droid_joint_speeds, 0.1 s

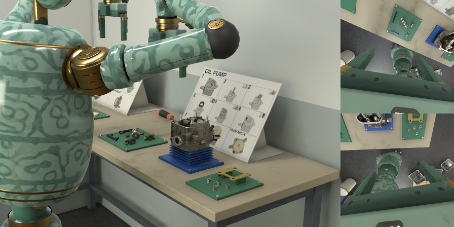R joints 121 55 -79 126 -110 133 -153, 346 -223 356, 0 0 -100, 0 -100 0, 110. L joints 132 34 -100 80 163 -130 94, 510 210 410, 0 0 -100, 0 -100 0, 110. Torso joints 312. Base. Camera -685 -1199 606, 71 66 -26, 68 -73 1

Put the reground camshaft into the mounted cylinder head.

[0.00, -0.01, 0.00, -0.01, 0.00, 0.00, 0.00, 0.00, -0.01, 0.00, 0.00, -0.01, 0.00, 0.00, -0.01, 0.00, 0.000, 0.096, 0.067, -0.16]
